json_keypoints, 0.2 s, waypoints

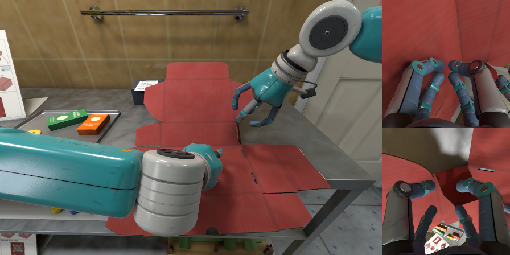R 518 -138 854, 33 32 -89, -73 68 -3, 44, tips 0 -29 123, 28 0 123, 0 29 123, -30 0 123. L 430 -38 781, 75 -28 -60, 64 53 56, 13, tips 0 13 123, 13 0 123, 0 -13 123, -13 0 123. Base. Head 0 34. Camera 163 0 1056, 83 0 -56, 0 -100 0
{"right": {"points": [478.3, -176.7, 960.7, 541.6, -160.0, 855.1, 494.3, -116.2, 853.4], "thumb": [0.0, -29.3, 123.0], "index": [28.0, 0.0, 123.1], "middle": [0.0, 28.5, 123.1], "ring": [-29.8, 0.0, 122.9]}, "left": {"points": [339.3, -4.4, 852.2, 440.1, -29.6, 790.0, 418.9, -47.1, 771.5], "thumb": [0.0, 13.3, 123.0], "index": [12.8, 0.0, 123.2], "middle": [0.0, -13.2, 123.3], "ring": [-13.4, 0.0, 123.2]}, "base": [0.0, 0.0, 0.000], "head": [-0.001, 0.600]}

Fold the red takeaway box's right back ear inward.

{"right": {"points": [502.4, -183.2, 982.4, 556.1, -173.1, 870.7, 508.1, -129.7, 870.3], "thumb": [0.0, -29.2, 122.9], "index": [28.4, 0.0, 123.0], "middle": [0.0, 28.6, 123.0], "ring": [-29.5, 0.0, 122.9]}, "left": {"points": [338.8, -1.6, 838.9, 447.3, -18.6, 782.1, 408.8, -49.9, 749.1], "thumb": [0.0, 13.1, 122.7], "index": [45.6, 0.0, 128.3], "middle": [0.0, -39.2, 128.9], "ring": [-12.9, 0.0, 122.5]}}
